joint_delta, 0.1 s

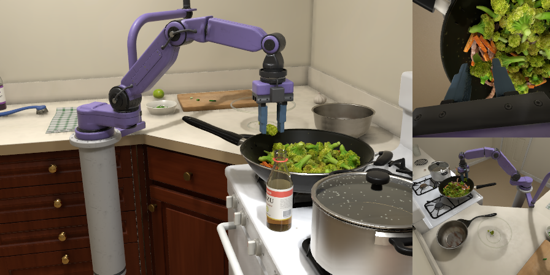R joints -8 3 41 58 0 81 50, 611 67 1086, 0 0 -100, 70 72 0, 37. Camera 1167 -988 1463, -56 77 -32, 81 58 -3

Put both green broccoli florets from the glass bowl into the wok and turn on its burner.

R499500500510500490501498
